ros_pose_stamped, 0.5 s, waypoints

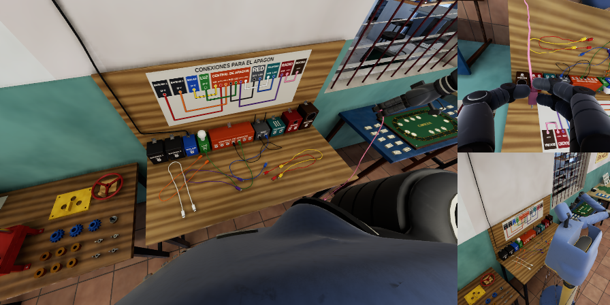R 406 -862 426, 44 12 -89, -4 99 11, 6, tips 0 -17 159, 15 7 161, -15 15 161. Base. Head -20 54. Camera 119 -37 885, 55 -20 -81, -34 -94 -1
pose: {position: {x: 0.4056, y: -0.8623, z: 0.4263}, orientation: {x: -0.010, y: 0.973, z: 0.057, w: 0.225}}
gripper: {position: 0.0059}
thumb: {thumb_x: 0.0000, thumb_y: -0.0174, thumb_z: 0.1587}
index: {index_x: 0.0152, index_y: 0.0067, index_z: 0.1606}
middle: {middle_x: -0.0152, middle_y: 0.0153, middle_z: 0.1606}
base: {forward: 0.0000, left: 0.0000, turn_left: 0.000}
head: {pan: -0.349, tilt: 0.944}

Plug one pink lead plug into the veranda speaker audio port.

pose: {position: {x: 0.4860, y: -0.8862, z: 0.2471}, orientation: {x: 0.014, y: 0.998, z: 0.028, w: 0.056}}
gripper: {position: 0.0000}
thumb: {thumb_x: 0.0000, thumb_y: -0.0061, thumb_z: 0.1524}
index: {index_x: 0.0152, index_y: -0.0026, index_z: 0.1551}
middle: {middle_x: -0.0152, middle_y: 0.0050, middle_z: 0.1556}
